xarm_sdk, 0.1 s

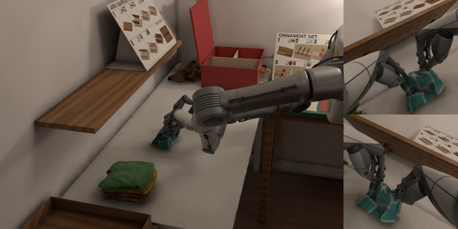R 737 -45 108, 62 33 -71, 70 17 70, 0, tips 17 41 134, 26 53 135, 7 55 136, -11 52 131. L 728 41 108, 68 -20 -70, -72 3 -70, 0, tips 18 -45 134, 26 -60 137, 6 -60 136, -11 -52 132. Base. Camera 125 1362 888, 37 -82 -45, -92 -39 -4
right.set_servo_cartesian([737.3, -45.2, 107.7, 135.5, -7.1, 110.9])
right.set_gripper_position(0)
right.move_thumb(17.0, 41.1, 133.8)
right.move_index(25.8, 53.1, 135.3)
right.move_middle(7.2, 54.7, 136.3)
right.move_ring(-11.2, 51.7, 131.0)
left.set_servo_cartesian([727.9, 40.7, 107.6, -135.2, -7.2, -99.1])
left.set_gripper_position(0)
left.move_thumb(17.6, -44.8, 134.3)
left.move_index(26.5, -60.0, 137.1)
left.move_middle(5.8, -60.5, 135.7)
left.move_ring(-11.2, -52.1, 131.8)
base.move(0.0, 0.0, 0.0)

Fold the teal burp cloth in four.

right.set_servo_cartesian([715.9, -42.3, 91.2, 137.6, -7.3, 110.7])
right.move_thumb(22.0, 80.9, 111.9)
right.move_index(18.0, 29.4, 122.2)
right.move_middle(5.2, 40.0, 127.9)
right.move_ring(-11.2, 51.9, 131.0)
left.set_servo_cartesian([706.0, 44.6, 91.0, -137.8, -7.4, -98.8])
left.move_thumb(22.8, -85.5, 110.8)
left.move_index(19.1, -32.0, 122.8)
left.move_middle(5.5, -47.2, 128.9)
left.move_ring(-11.2, -52.2, 131.3)
